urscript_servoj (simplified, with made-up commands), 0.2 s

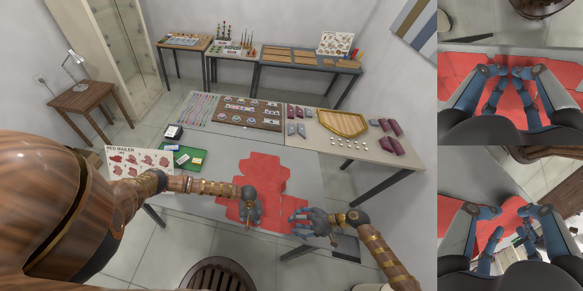R joints 86 44 -112 90 83 -70 -90, 494 -256 78, -8 63 -78, -10 77 63, 53, tips 0 -38 179, 35 0 179, 0 35 179, -35 0 179. L joints 41 40 -115 96 39 -67 34, 464 -36 23, 2 -20 -98, -79 60 -14, 18, tips 0 18 178, 20 0 179, 0 -20 179, -19 1 178. Torso joints 609. Base. Camera 105 25 1030, 60 24 -76, 36 -93 0
right: servoj([1.5038, 0.7729, -1.9558, 1.5732, 1.4434, -1.2243, -1.5718])
right: rq_move(186)
right: set_thumb([0.000, -0.038, 0.179])
right: set_index([0.035, 0.000, 0.179])
right: set_middle([0.000, 0.035, 0.179])
right: set_ring([-0.035, 0.000, 0.179])
left: servoj([0.7132, 0.7038, -2.0109, 1.6733, 0.6809, -1.1766, 0.5982])
left: rq_move(231)
left: set_thumb([0.000, 0.018, 0.178])
left: set_index([0.020, 0.000, 0.179])
left: set_middle([0.000, -0.020, 0.179])
left: set_ring([-0.019, 0.001, 0.178])
set_torso([0.609])
set_base([0.000, 0.000, 0.0000])

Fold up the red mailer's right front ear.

right: servoj([1.5091, 0.7571, -1.9424, 1.5857, 1.4957, -1.2491, -1.5885])
right: rq_move(193)
right: set_thumb([0.000, -0.033, 0.178])
left: servoj([0.7185, 0.6944, -2.0203, 1.6518, 0.6740, -1.1469, 0.5892])
left: rq_move(212)
left: set_thumb([0.000, 0.032, 0.185])
left: set_ring([-0.030, 0.003, 0.183])
set_torso([0.608])
set_base([0.000, 0.000, 0.0002])
